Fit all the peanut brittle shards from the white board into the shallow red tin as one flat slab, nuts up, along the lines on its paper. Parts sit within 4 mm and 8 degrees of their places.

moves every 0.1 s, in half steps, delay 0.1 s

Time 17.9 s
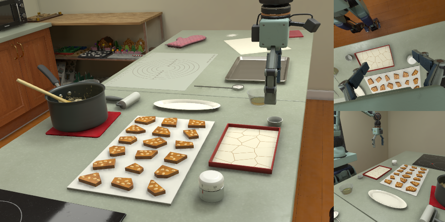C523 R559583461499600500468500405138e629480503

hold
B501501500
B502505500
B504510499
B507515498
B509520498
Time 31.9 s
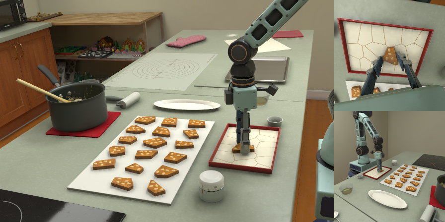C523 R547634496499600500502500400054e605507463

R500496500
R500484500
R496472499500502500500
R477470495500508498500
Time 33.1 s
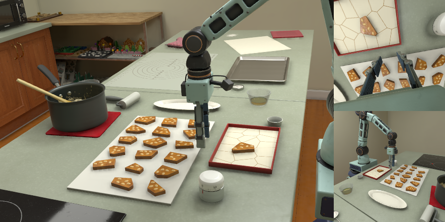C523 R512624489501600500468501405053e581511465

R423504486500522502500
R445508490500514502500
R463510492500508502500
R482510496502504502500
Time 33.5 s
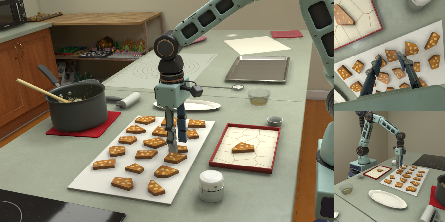C523 R498625487501600500455500411053e572515464

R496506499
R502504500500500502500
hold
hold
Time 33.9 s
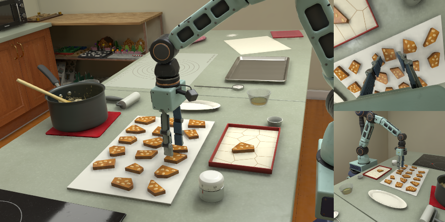C523 R496627486500600500454500411053e570516464

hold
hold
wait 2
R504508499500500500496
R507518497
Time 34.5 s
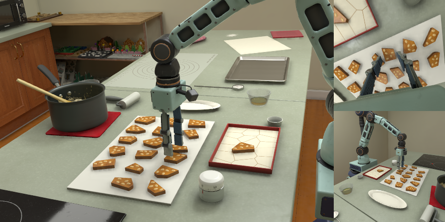C523 R496627486500600500454500411053e570516464

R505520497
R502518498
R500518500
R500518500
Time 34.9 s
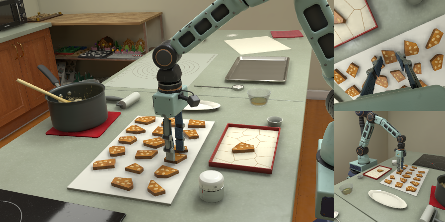C523 R497632486500600500454500411049e569516464

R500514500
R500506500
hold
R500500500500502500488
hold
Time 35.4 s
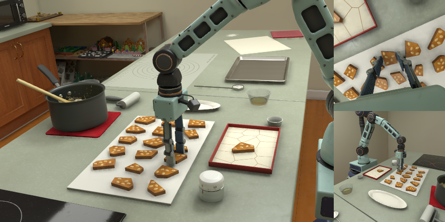C523 R497634486500600500454500411050e568517465

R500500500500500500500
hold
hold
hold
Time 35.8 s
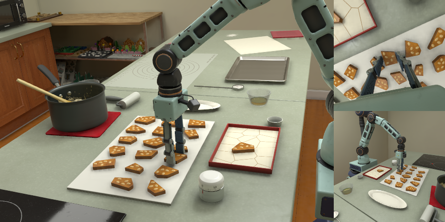C523 R497634486500600500453500412045e568517465

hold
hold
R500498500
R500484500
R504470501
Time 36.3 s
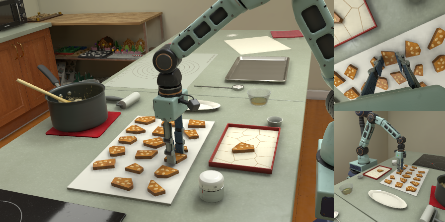C523 R497633486500600500453500412042e568517465

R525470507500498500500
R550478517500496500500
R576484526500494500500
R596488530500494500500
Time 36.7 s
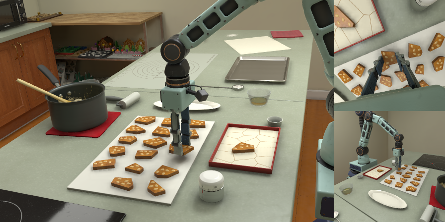C523 R507627489499600500456500410042e579512465

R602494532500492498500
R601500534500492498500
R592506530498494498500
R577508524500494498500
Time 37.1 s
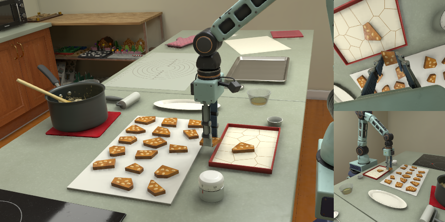C523 R528627496499600500461499408042e595508465

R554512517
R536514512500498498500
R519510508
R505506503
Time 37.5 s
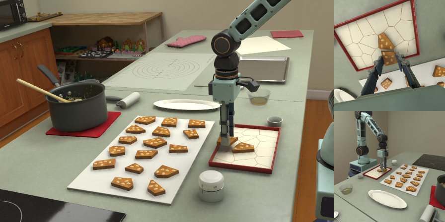C523 R537629499499600500463500407042e599507464

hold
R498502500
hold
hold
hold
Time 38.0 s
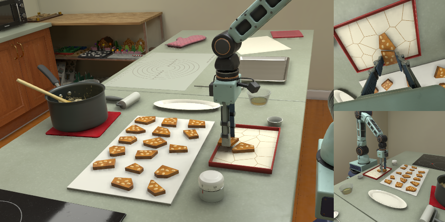C523 R537630499500600500462500407042e599507464

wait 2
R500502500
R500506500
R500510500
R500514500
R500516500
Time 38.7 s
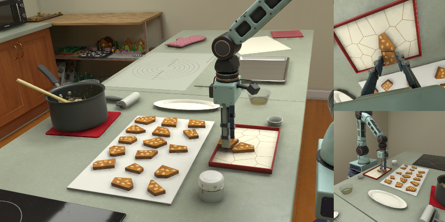C523 R537632499500600500463500407042e597508465

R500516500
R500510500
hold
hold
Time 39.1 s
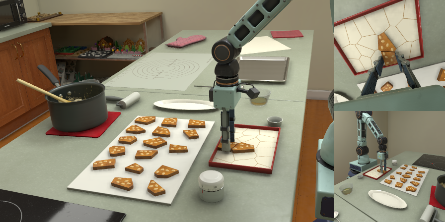C523 R537634499500600500463500407042e596508465

R500500500500500500510
R500500500500500500508
hold
hold
R500492500
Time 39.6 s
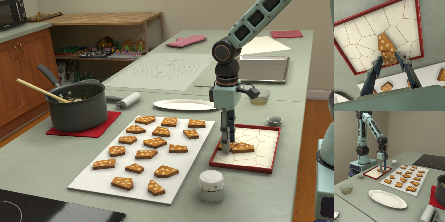C523 R537634499500600500463500407050e596508465

R500478500
R485470501500498500511
R459474502
R425482505500498500500
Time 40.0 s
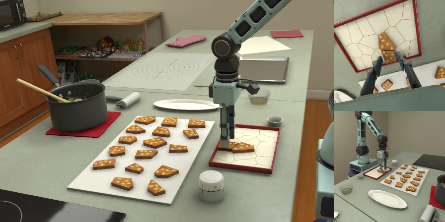C523 R535629499499600500463500407054e596508465

R397484505500498500500
R380486505500496500500
R378490505
R378492505500496502500e409534505
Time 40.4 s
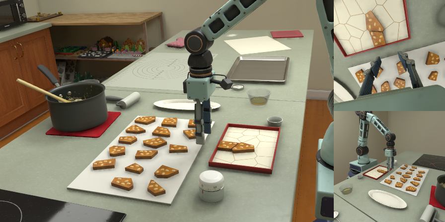C523 R512626500500600500465500406061e578513468

R378492505500496502500
R378494505502496502500
R378496507502496502500
R378498507
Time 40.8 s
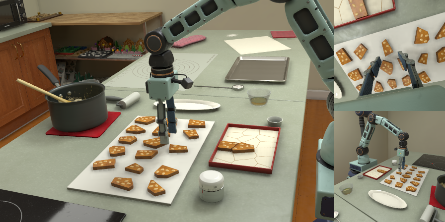C523 R489624501501600500467500405061e563520469

R378500507500498502500
R387502505500496502500
R401504506
R421506506
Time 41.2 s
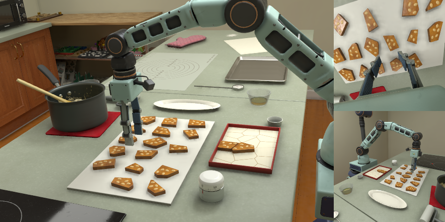C523 R463624502501600500470500405061e543536473

R446508505501498504500
R469508504
R487506501
R496504501
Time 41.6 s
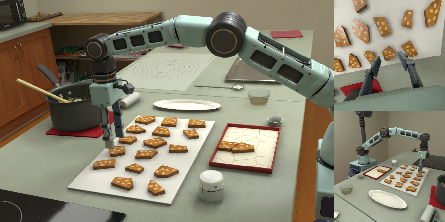C523 R450626503500600500471500404061e534550476

hold
R500500500500500500500
hold
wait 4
R500518500
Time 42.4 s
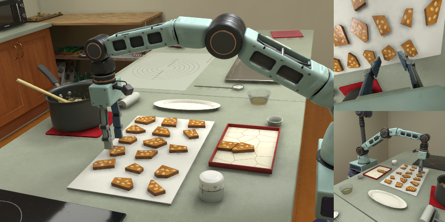C523 R450627503500600500471500404061e533550476

R500534500
R500534500
R500522500
R500512500
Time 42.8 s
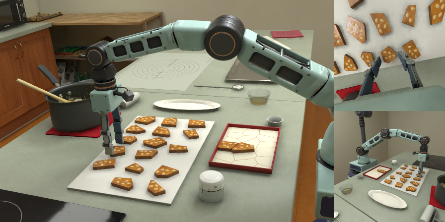C523 R450632503500600500471500404061e533551476

R500506500500500500484
hold
R500500500
hold
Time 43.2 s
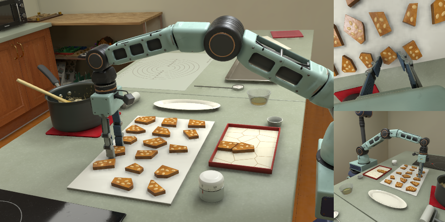C523 R450634503500600500471500404050e533551476

R500498500
R500484500
R504470501
R528470504500492500500
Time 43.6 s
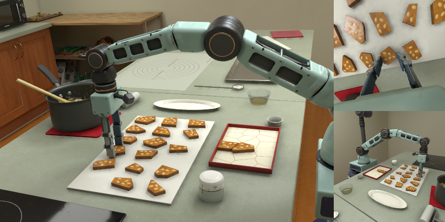C523 R450632503500600500471500404050e533550476

R555480510500484500500
R585488514500476500500
R607490518500470500500
R619492519498466498500
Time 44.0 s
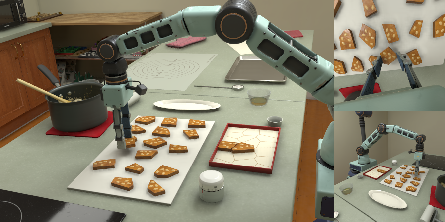C523 R461628505499600500482500402050e542538475

R619494519498464498500
R617498518500466498500
R619498519500466498500
R617498518499466496500
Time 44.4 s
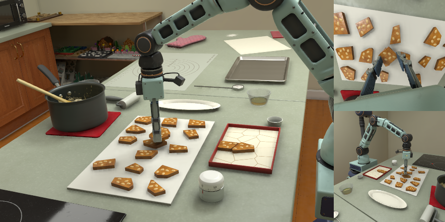C523 R486627509498600500508501400050e561522475

R617500518499466496500
R617500518500466498500
R617500518500466498500
R615502518500466498500
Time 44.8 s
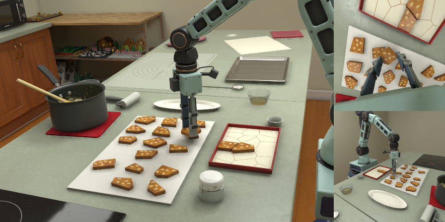C523 R515626514498600500537501407050e583512473

R614504520500466498500
R616502520498466498500
R615504518498466498500
R603506516500470498500
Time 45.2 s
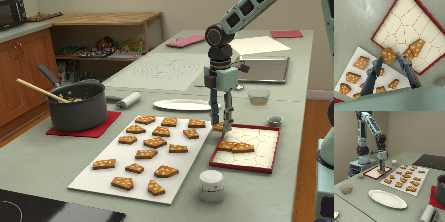C523 R537627517499600500557501418050e594508470

R587508514500474498500
R561508511500482498500
R542508507500488498500
R522508505
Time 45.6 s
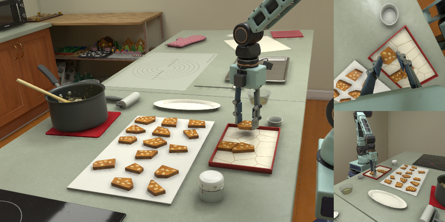C523 R556629520499600500572501430050e603507466

R505506503500498498500
hold
R498500500
hold
